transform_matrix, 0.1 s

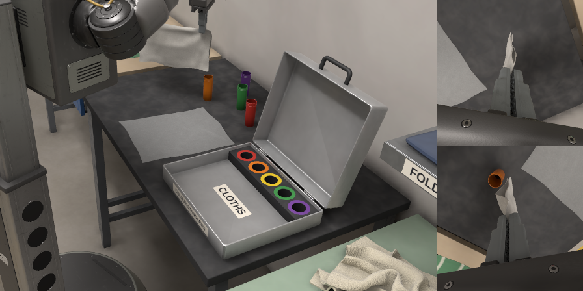R 598 -48 278, 4 3 -100, -90 -43 -5, 2. L 510 132 279, 5 2 -100, 90 42 6, 3. Base. Camera -607 -1075 863, 66 51 -55, 64 -77 6
right matrix: 0.427 -0.903 0.042 0.598 -0.904 -0.426 0.031 -0.048 -0.010 -0.051 -0.999 0.278; gripper: 0.002
left matrix: -0.424 0.904 0.053 0.510 0.906 0.423 0.025 0.132 0.000 0.059 -0.998 0.279; gripper: 0.003
base: 0.000 0.000 0.000

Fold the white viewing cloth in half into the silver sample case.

right matrix: 0.565 -0.824 0.054 0.620 -0.825 -0.563 0.043 -0.063 -0.005 -0.069 -0.998 0.283; gripper: 0.000
left matrix: -0.555 0.830 0.056 0.506 0.832 0.554 0.037 0.103 0.000 0.067 -0.998 0.283; gripper: 0.006
